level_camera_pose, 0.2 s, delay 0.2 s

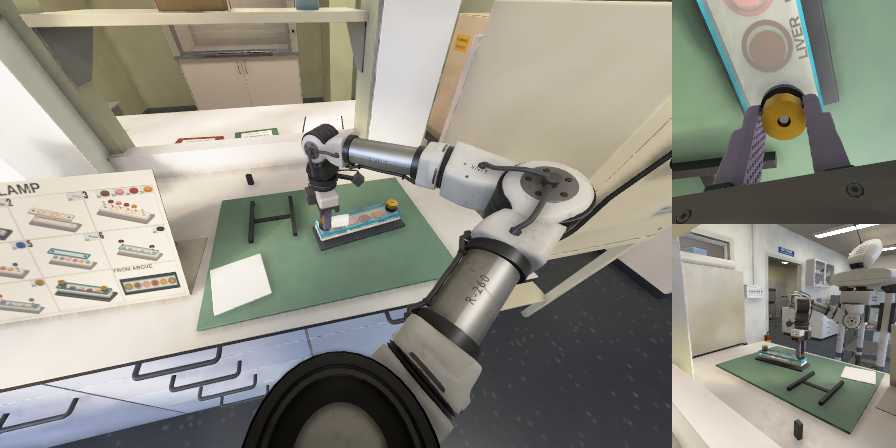R -30 439 445, 0 100 0, 30 0 -95, 29. Base. Head 3 46. Camera 518, 0 71 70, 100 0 0
R492610361500600500530500405029 B500500500 E500500

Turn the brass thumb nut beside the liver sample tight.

R492610361500600500533500406021 E501500
